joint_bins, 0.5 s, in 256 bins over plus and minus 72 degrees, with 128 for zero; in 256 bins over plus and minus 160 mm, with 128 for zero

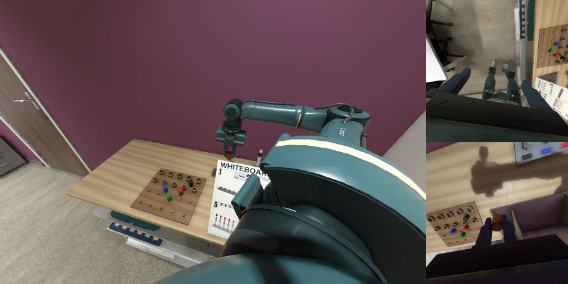R joints 106 100 -109 114 86 -87 84, 316 -480 224, 1 1 -100, -94 -35 -1, 21. L joints 125 38 -97 105 -60 97 -113, 393 140 443, 0 0 -100, 0 -100 0, 110. Torso joints 487. Base. Head -52 36. Camera 83 -69 630, 50 -64 -59, -79 -62 0

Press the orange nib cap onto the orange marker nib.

132 161 135 117 121 119 84 27 128 128 128 128 128 128 128 255 129 128 128 128 128 128
